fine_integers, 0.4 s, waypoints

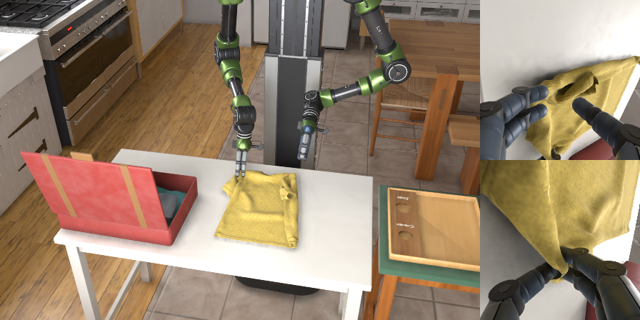R 351 -133 35, 70 5 -71, 71 12 70, 0, tips 0 -4 145, 12 3 146, -12 4 148. L 283 103 108, 56 -8 -82, 83 8 55, 26, tips 0 22 146, 12 -21 147, -12 -21 146. Base. Camera 1978 277 1232, -80 -20 -56, -24 97 -1
35050,-13306,3485,16394,18876,7282,0,0,-442,14512,1152,340,14637,-1151,408,14779,28307,10285,10778,17915,19014,4698,2616,0,2228,14568,1152,-2107,14672,-1152,-2089,14639,0,0,0

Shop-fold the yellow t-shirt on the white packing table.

35164,-13145,4808,13077,20412,6053,0,0,2647,12451,1151,-2042,13223,-1152,-2389,13122,29993,11966,11515,16518,20597,4343,2620,0,2248,14563,1151,-2030,14674,-1152,-2034,14633,-3,-8,-6
